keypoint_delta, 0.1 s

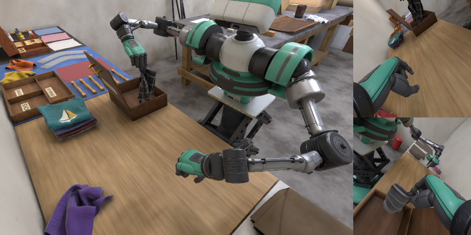R -156 402 846, 7 100 -4, 64 -7 -77, 0, tips 11 42 123, 18 53 125, 7 46 62, -10 43 56, -22 42 51. L 45 527 371, -10 99 11, 71 14 -69, 21, tips 15 -22 125, 15 -71 126, 6 -44 74, -10 -40 66, -21 -39 59. Base. Camera 641, 0 63 78, 100 0 0

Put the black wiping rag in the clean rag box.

R501500500499500500499500500t506518492i502481491m500500500r500501499l500501500 L500500500497499503503500497t500500500i500500500m500500500l500500500 B500500500
